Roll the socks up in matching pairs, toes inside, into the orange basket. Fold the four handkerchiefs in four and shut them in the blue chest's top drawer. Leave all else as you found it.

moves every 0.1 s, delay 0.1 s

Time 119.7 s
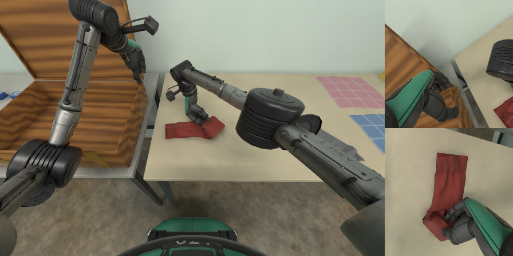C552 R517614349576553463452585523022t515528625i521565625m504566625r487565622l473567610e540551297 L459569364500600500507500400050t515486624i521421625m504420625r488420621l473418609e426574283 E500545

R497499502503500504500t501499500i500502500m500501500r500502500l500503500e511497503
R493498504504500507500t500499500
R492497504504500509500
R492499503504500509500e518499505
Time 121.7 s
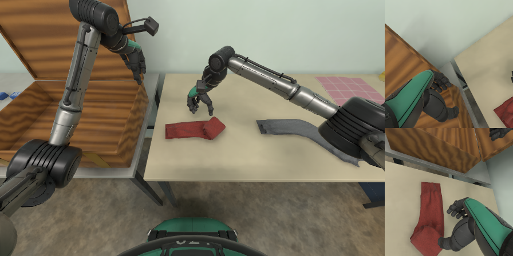C552 R514601351524596487417527549062t515508624i521585625m504585625r487586622l472588610e587554294 L459569364500600500507500400050t515486624i521421625m504420625r488420621l473418609e426574283 E500545

R510489495506502511500e528501484
R509489495506502510500
R505494496504501506500
R502498499501500503500
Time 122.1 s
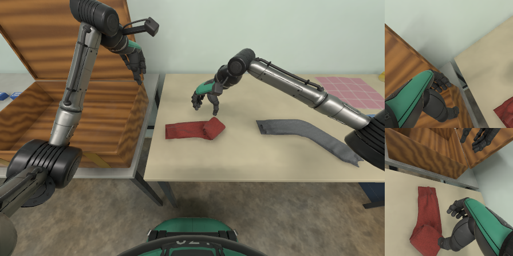C552 R517597349509600496416510553062t515508624i521585625m504585625r487586622l472588610e598555287 L459569364500600500507500400050t515486624i521421625m504420625r488420621l473418609e426574283 E500545

hold
hold
R505504496503502503500t500504500i500497500m500497500r500497500
R511508493506505507500t501505500i500498500m500499500r500495500l500495500
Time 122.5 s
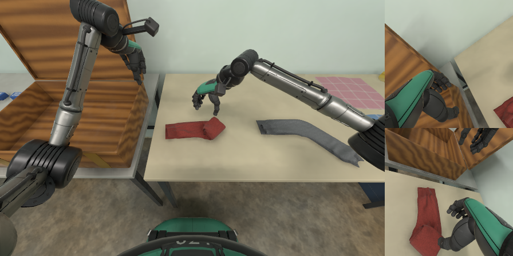C552 R517597349507600496416508553061t515508624i521585625m504585625r487586622l472588610e600556286 L459569364500600500507500400050t515486624i521421625m504420625r488420621l473418609e426574283 E500545

R515510491507506509500t501518498i500492499m500496499
R514510491507505509500t500501500i500499500m500499500l500499499
R513510491507505509500t500511499i500493500m500495500l500499499
R513511491507506509500t500494501i500501501m500498501
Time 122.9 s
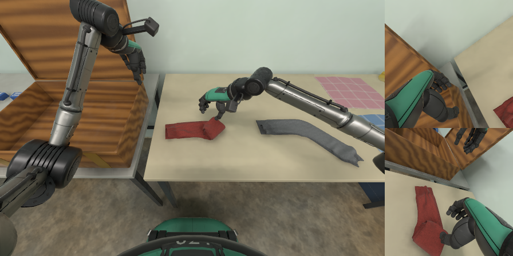C552 R522601346494600506420491560048t515518624i521580625m504582625r487581622l473584609e609559277 L459569364500600500507500400050t515486624i521421625m504420625r488420621l473418609e426574283 E500545

R513510492507506509500i500501500m500499500l500499500
R514510492507505509500
R514511491507505509500t500497500
R512511491507505509500r500499500
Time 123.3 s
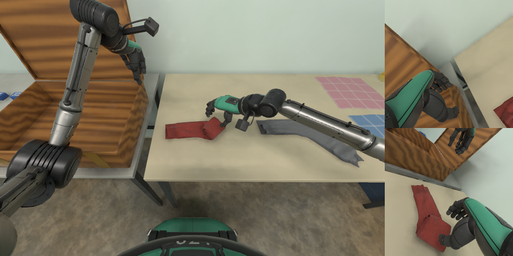C552 R528605343482597518428475564050t515514625i521580625m504580625r487581622l473583609e617560265 L459569364500600500507500400050t515486624i521421625m504420625r488420621l473418609e426574283 E500545

R507513494504503506500
R503515498
R500517500
R500517500
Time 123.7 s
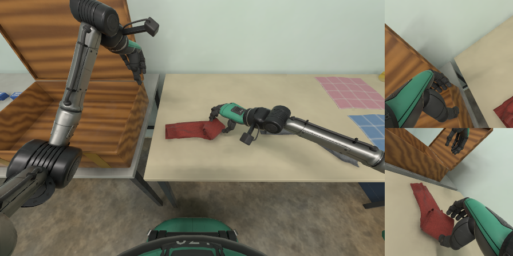C552 R530611341476594523432466565051t515514625i521580625m504580625r487580622l473583609e621561259 L459569364500600500507500400050t515486624i521421625m504420625r488420621l473418609e426574283 E500545

R500516500
R500515500
R500510499
hold
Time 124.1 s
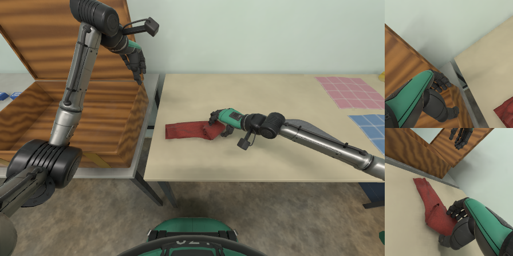C552 R530618341475594523432466565051t515514625i521580625m504580625r487580622l473583609e619564258 L459569364500600500507500400050t515486624i521421625m504420625r488420621l473418609e426574283 E500545

hold
R500499500
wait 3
R500499501
hold
hold
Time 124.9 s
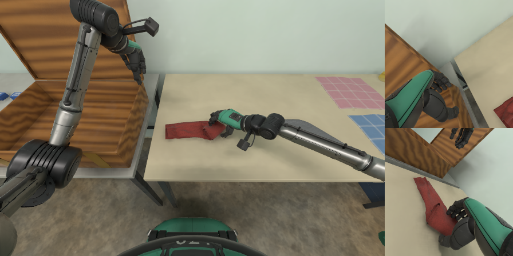C552 R530618341476594523432466565051t515514625i521580625m504580625r487580622l473583609e619564258 L459569364500600500507500400050t515486624i521421625m504420625r488420621l473418609e426574283 E500545

hold
Rm500499500l500499500
R500501499500500499500t500501500i500499500
R499502500499500498500
R499502500498500498500
R499501500498500498500
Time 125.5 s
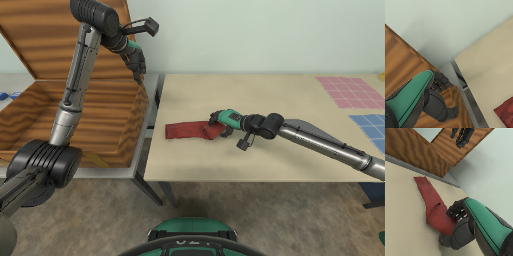C552 R530618341477595522432468566050t515514625i521580625m504579625r487580622l473582609e619565259 L459569364500600500507500400050t515486624i521421625m504420625r488420621l473418609e426574283 E500545

R500502500498500497500
R500502500498500498500
hold
hold
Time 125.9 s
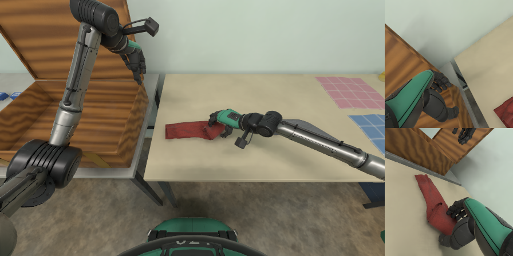C552 R530619342480596520431472566050t515514625i521579625m504579625r487580622l473582609e618565260 L459569364500600500507500400050t515486624i521421625m504420625r488420621l473418609e426574283 E500545

R499500500t500501500i500499500m500499500r500499500l500498500
R498500501500500499500t500505500i500495500m500495500r500495500l500495500
Rr500495500l500495500
R499500501t500505500i500495500m500495500r500494500l500495500
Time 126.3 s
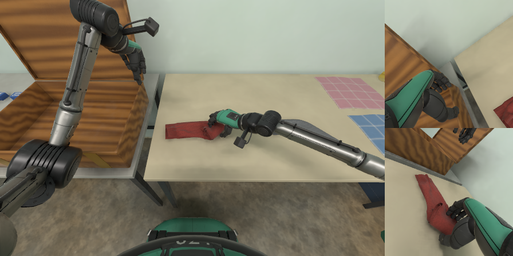C552 R529619342481596519430473567045t515517625i521577625m504577625r487577622l472578609e618565261 L459569364500600500507500400050t515486624i521421625m504420625r488420621l473418609e426574283 E500545

R499500501499500500500t500504500i500495500m500495500r500495500l500496500
R498500501t500507499m500498500r500494500l500495500
R498500502t502524493i500487497m500494498r500495500l500495500
R499500502500500499500t503536487i499480495m500490497r500495500l500495500
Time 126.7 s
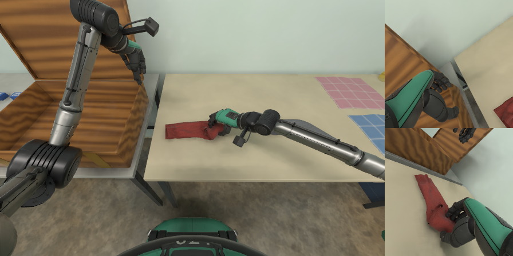C552 R529619342481596518431473567032t515524624i521571625m504572625r487570622l472572609e617565261 L459569364500600500507500400050t515486624i521421625m504420625r488420621l473418609e426574283 E500545

R499500501t502524492i499486496r500496500l500496500
R498500501499500499500i500490497m500493499r500495500l500495500
R498499501498500499500t502516493i500486496m501493499r500495500l500495500
R499499501498500498500t502514494m501493499r500496500l500496500
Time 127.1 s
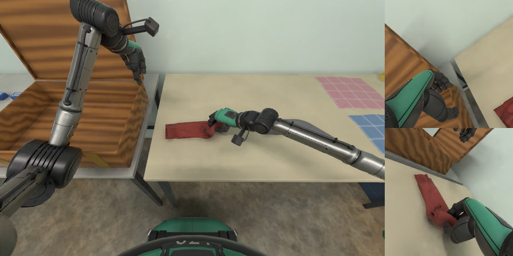C552 R528619343482597518430475567007t517542620i521563624m504564624r487564622l472566609e616566262 L459569364500600500507500400050t515486624i521421625m504420625r488420621l473418609e426574283 E500545

R499499502497500497500t501511496i499488497r500497499l500497500
R498499502497500497500t500507498i499491498m500495499r500497499l500497500
R497499501497500497500t499503500i500493499m500497500r500497500
R498499501497500497500t499500501i500495499r500497500l500498500
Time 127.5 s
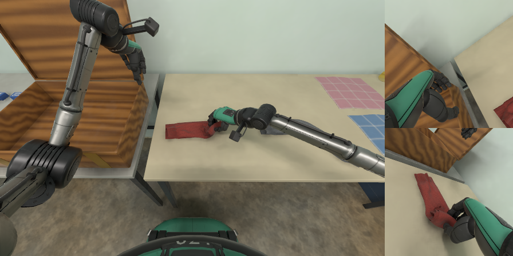C552 R528619343486598514429480568007t517541621i520563625m504563624r487560621l472562609e615566264 L459569364500600500507500400050t515486624i521421625m504420625r488420621l473418609e426574283 E500545

R498499502497500497500t499499501i500496499m500498500l500498500
R498499502497500497500t499499501i500497500r500498500
Rt499498501i500498500m500499500
Rr500498500l501499500
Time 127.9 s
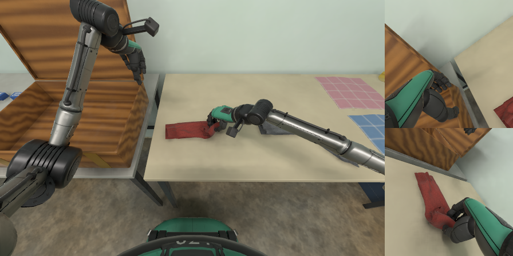C552 R527619344490599510429486569010t516537623i521561625m504561625r487558622l472560609e613566267 L459569364500600500507500400050t515486624i521421625m504420625r488420621l473418609e426574283 E500545

Rl501498500
Rt500499500
Rr500499500l500499500
hold
hold
R500501500i500500501
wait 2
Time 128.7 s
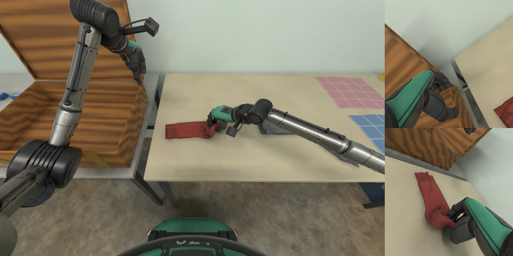C552 R527619344490599510429486569013t515533624i521560625m504561625r487556622l473558609e613566267 L459569364500600500507500400050t515486624i521421625m504420625r488420621l473418609e426574283 E500545

Ri500500499
Rr500499500
R500501500501500501500r500500499
R500502500502500502500t499500500i500501500r500503500l500503500
R501502499503500503500t500499500m500501500r500506500l500506500
R501502499503500503500i500502501m500502501r500506500l500507500
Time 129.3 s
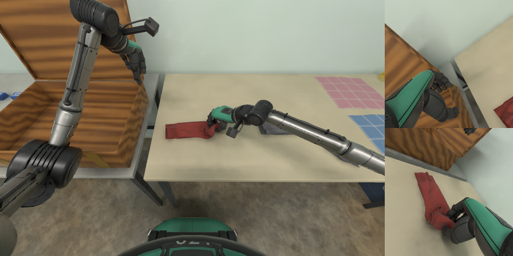C552 R527619344489599511429484568013t515533624i521561625m504561625r487557621l473558609e613566267 L459569364500600500507500400050t515486624i521421625m504420625r488420621l473418609e426574283 E500545

R501503499503500503500t500499501l500504500
R500502500
Ri500501500
hold
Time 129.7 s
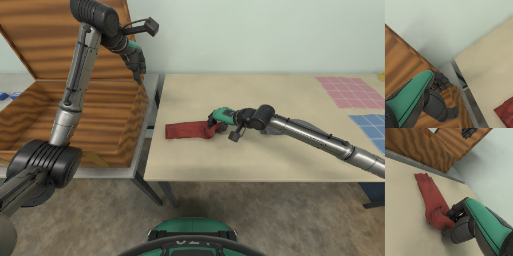C552 R527620344485598515430479568016t515531625i521562626m504562625r487563621l473565609e614566265 L459569364500600500507500400050t515486624i521421625m504420625r488420621l473418609e426574283 E500545

Rt500500499
Rt500508499i500495500m500495500r500495500l500495500
Rt500507499
Ri500495500m500495500r500495500l500495500
R500502500t500506500i500493500m500494500r500495500l500495500
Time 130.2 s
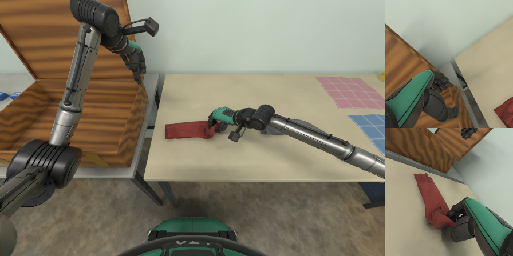C552 R527619344485598515430479568010t515534625i521560626m504560626r487559622l472561609e614566265 L459569364500600500507500400050t515486624i521421625m504420625r488420621l473418609e426574283 E500545

Ri500493499m500494499r500495500l500495500
Rt500502499i500491499m500493499r500495500l500495500
Rt501514496i500490497m500494498r500493500l500493500
Rt503532487i498482492m501490495r500494500
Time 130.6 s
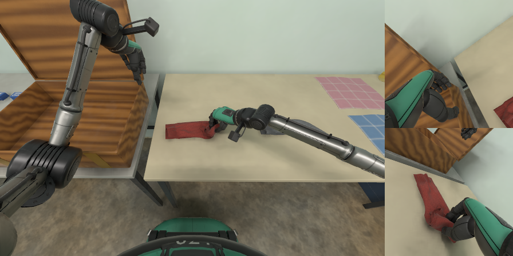C552 R527619344485598515430478568009t515532626i521555627m504556627r487553622l472554609e614566265 L459569364500600500507500400050t515486624i521421625m504420625r488420621l473418609e426574283 E500545

Rt506547475i497475487m501487493
Rt507550471i498473485m501486492r501497499
hold
hold
R501502499
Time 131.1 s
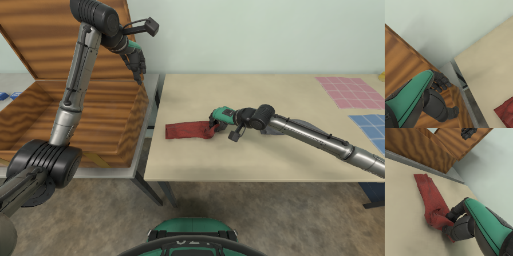C552 R527619344485598515430478568005t515535625i522555627m504555626r487550623l472549609e614566265 L459569364500600500507500400050t515486624i521421625m504420625r488420621l473418609e426574283 E500545

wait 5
R503501500497500498500
R506499500496500496500
R507498500496500496500
R508498501496500496500
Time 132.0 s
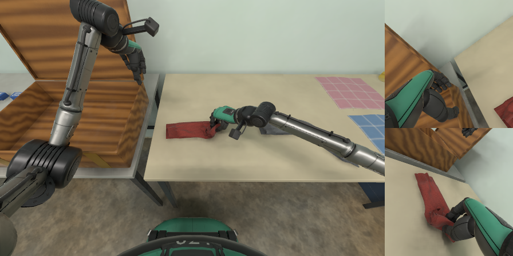C552 R529619344488599512429483568005t515536625i522555627m504555626r487550623l472549609e614565265 L459569364500600500507500400050t515486624i521421625m504420625r488420621l473418609e426574283 E500545

R510498501496500496500
R511498501496499496500
R512498501496499497500
R512499501496499497500
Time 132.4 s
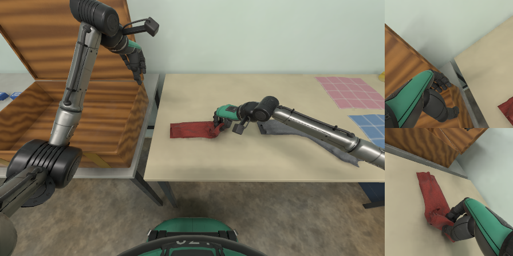C552 R533618344493600506427491568005t515535625i522555627m504555626r487549623l472549609e615563267 L459569364500600500507500400050t515486624i521421625m504420625r488420621l473418609e426574283 E500545

R512499501497499496500
R512499500497499496500i497472486
R512498500497499497500
R511498501496498496500
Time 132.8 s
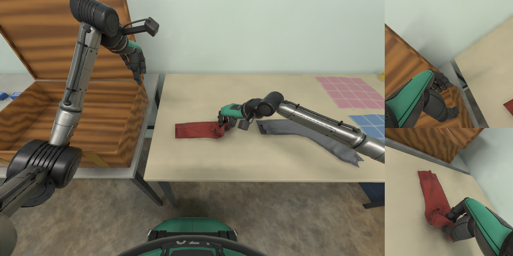C552 R538618344498600502426497568005t515535625i521555627m504555626r487549622l472549609e616561267 L459569364500600500507500400050t515486624i521421625m504420625r488420621l473418609e426574283 E500545

R505496502495497494500
R498494503494496493500
R494492502494496492500
R494492502494495491500
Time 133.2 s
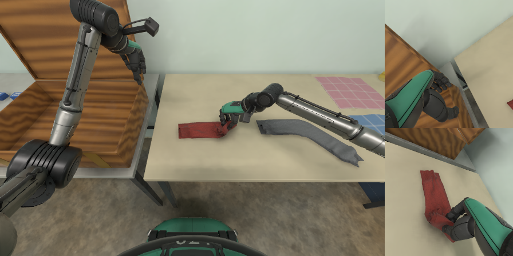C552 R540616345506600494424509564005t516535625i521555627m504555625r487549622l472549609e614560270 L459569364500600500507500400050t515486624i521421625m504420625r488420621l473418609e426574283 E500545

R494491502493495491500
R494491503493495492500
R493492502494495492500
R493493502494495492500
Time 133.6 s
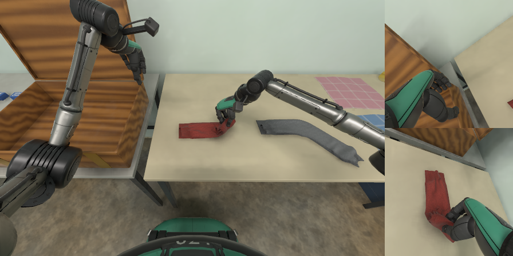C552 R538612345519597486421524557005t516535625i521555627m504555625r487549622l472549609e608559278 L459569364500600500507500400050t515486624i521421625m504420625r488420621l473418609e426574283 E500545

R494492502493496491500
R495492502494496492500
R496495501496497495500
hold
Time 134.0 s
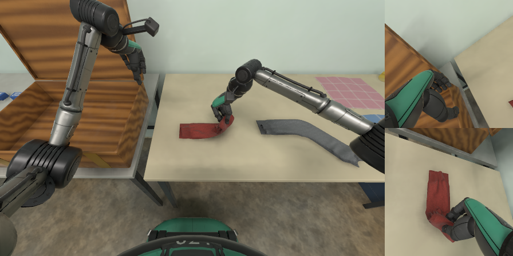C552 R536609346531593480421537549005t516535625i521555627m504555625r487548622l472549609e601557285 L459569364500600500507500400050t515486624i521421625m504420625r488420621l473418609e426574283 E500545

hold
hold
R496499500499497496500
R492498500497494493500
